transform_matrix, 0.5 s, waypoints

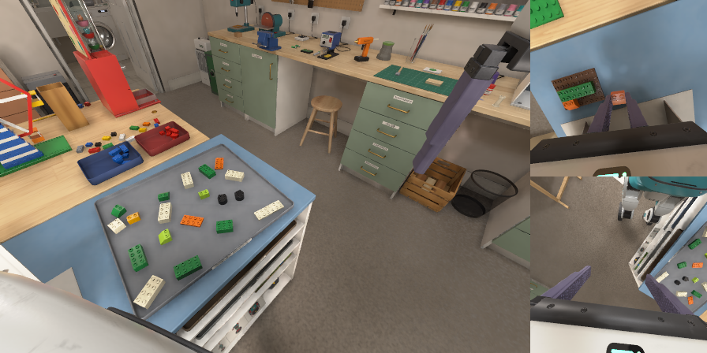R 410 -163 1188, 0 0 -100, 0 100 0, 128. L 18 722 868, 0 0 -100, 84 -54 0, 30. Base. Head 20 45. Camera 147 28 1368, 66 24 -71, 34 -94 0
right matrix: -1.000 0.000 0.000 0.410 0.000 1.000 0.001 -0.163 0.000 0.001 -1.000 1.188; gripper: 0.128
left matrix: 0.545 0.839 0.002 0.018 0.839 -0.545 0.001 0.722 0.002 0.001 -1.000 0.868; gripper: 0.030
base: 0.000 0.000 0.000
head: 0.348 0.787

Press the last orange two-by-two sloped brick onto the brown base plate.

right matrix: -1.000 0.000 0.000 0.410 0.000 1.000 0.000 -0.163 0.000 0.000 -1.000 1.188
left matrix: 0.425 0.905 -0.006 -0.047 0.905 -0.425 0.001 0.755 -0.002 -0.006 -1.000 0.858; gripper: 0.000
head: 0.345 0.786
